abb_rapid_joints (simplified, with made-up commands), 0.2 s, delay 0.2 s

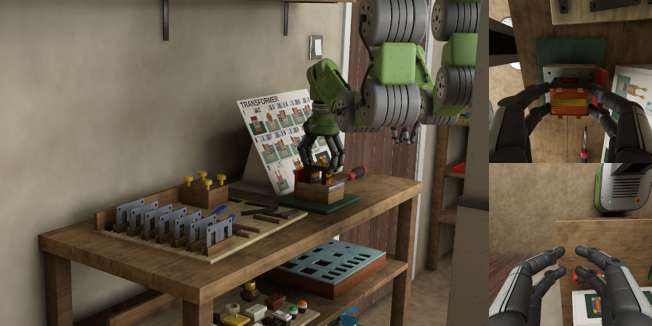R joints 51 -18 71 65 71 -161 -70, 326 -503 137, 0 0 -100, 1 100 0, 14, tips 18 -15 146, 18 15 146, -18 15 147, -18 -15 147. L joints -44 -4 67 44 51 -135 -86, 408 -123 104, -1 -1 -100, 100 -2 -1, 55, tips 18 34 146, 18 -37 146, -18 -36 146, -18 35 146. Torso joints 780. Base. Camera -511 1512 536, 57 -79 -22, -81 -59 2
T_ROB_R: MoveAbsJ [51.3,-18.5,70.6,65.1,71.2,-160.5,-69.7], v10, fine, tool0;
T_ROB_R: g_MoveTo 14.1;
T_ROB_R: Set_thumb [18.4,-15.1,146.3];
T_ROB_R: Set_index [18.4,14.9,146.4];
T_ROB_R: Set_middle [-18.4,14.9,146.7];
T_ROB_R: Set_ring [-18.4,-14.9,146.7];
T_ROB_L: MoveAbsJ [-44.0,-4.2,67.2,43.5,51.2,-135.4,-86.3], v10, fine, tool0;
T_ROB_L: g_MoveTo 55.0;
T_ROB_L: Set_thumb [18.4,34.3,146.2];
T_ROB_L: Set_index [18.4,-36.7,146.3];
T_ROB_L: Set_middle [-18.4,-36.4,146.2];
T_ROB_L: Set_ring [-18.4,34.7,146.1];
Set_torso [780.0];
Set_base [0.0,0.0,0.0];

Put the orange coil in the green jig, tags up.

T_ROB_R: MoveAbsJ [51.2,-18.4,70.6,65.0,71.2,-160.5,-69.7], v10, fine, tool0;
T_ROB_R: g_MoveTo 14.2;
T_ROB_R: Set_thumb [18.4,-15.2,146.3];
T_ROB_R: Set_index [18.4,15.4,146.8];
T_ROB_R: Set_middle [-18.4,15.1,146.8];
T_ROB_R: Set_ring [-18.4,-15.2,146.8];
T_ROB_L: MoveAbsJ [-44.0,-4.1,67.0,43.4,51.1,-135.3,-86.3], v10, fine, tool0;
T_ROB_L: g_MoveTo 60.4;
T_ROB_L: Set_thumb [18.4,37.3,146.4];
T_ROB_L: Set_index [18.4,-39.7,146.5];
T_ROB_L: Set_middle [-18.4,-39.4,146.4];
T_ROB_L: Set_ring [-18.4,37.7,146.3];
Set_base [0.0,-0.1,0.0];
